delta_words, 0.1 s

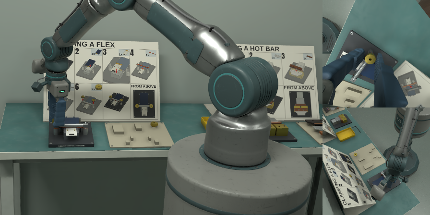R -305 666 1636, -4 100 8, -49 -9 87, 32. Camera 727, 2 34 94, 100 -7 0

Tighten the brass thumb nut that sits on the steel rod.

R left 5 near 4 ccw 29
